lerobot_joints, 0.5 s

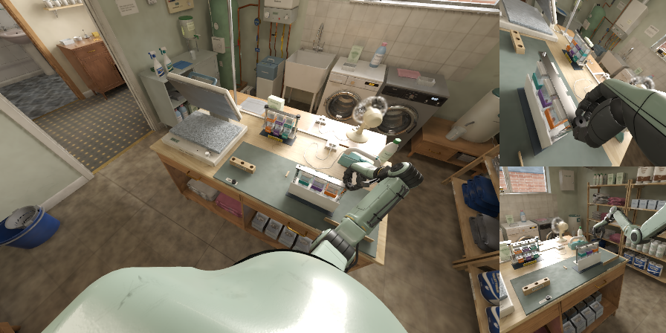R joints 20 37 77 30 -92 -49, 730 -118 256, 0 1 -100, 81 59 0, 21, tips 19 34 148, 31 73 150, 8 74 150, -14 48 74. Torso joints 830. Base. Camera 95 40 944, 54 33 -78, 53 -85 0
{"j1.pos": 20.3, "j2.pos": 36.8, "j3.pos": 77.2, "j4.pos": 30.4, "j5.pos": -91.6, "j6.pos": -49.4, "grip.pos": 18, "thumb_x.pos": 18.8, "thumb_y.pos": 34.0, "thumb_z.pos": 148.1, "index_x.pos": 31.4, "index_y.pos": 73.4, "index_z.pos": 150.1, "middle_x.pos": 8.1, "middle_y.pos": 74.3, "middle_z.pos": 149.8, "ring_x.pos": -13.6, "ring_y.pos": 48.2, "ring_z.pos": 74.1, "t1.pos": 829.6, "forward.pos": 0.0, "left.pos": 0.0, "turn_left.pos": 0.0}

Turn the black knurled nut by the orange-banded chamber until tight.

{"j1.pos": 13.0, "j2.pos": 28.1, "j3.pos": 92.7, "j4.pos": 3.5, "j5.pos": -83.5, "j6.pos": -5.1, "grip.pos": 5, "thumb_x.pos": 21.8, "thumb_y.pos": 50.9, "thumb_z.pos": 144.1, "index_x.pos": 29.8, "index_y.pos": 64.9, "index_z.pos": 147.6, "middle_x.pos": 7.8, "middle_y.pos": 66.4, "middle_z.pos": 146.8, "ring_x.pos": -13.6, "ring_y.pos": 49.4, "ring_z.pos": 69.2, "t1.pos": 829.6, "forward.pos": -0.1, "left.pos": 0.0, "turn_left.pos": 0.0}
